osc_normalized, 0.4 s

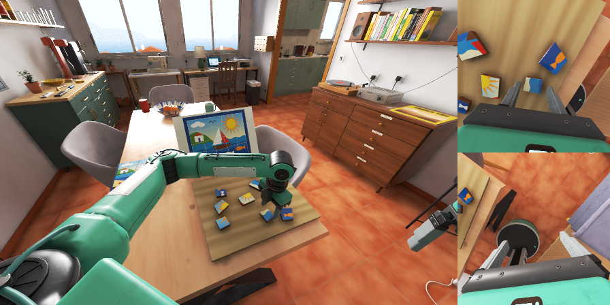R 424 -287 253, 0 0 -100, 0 -100 0, 110. L 538 52 56, 0 0 -100, -58 -82 0, 55. Base. Camera 135 35 578, 74 34 -58, 41 -91 0

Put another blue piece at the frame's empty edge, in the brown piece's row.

[0.000, 0.000, 0.000, 0.000, 0.000, 0.000, -1.00, -0.002, 0.011, -0.005, 0.000, 0.000, 0.000, 0.01, 0.000, 0.000, 0.000]
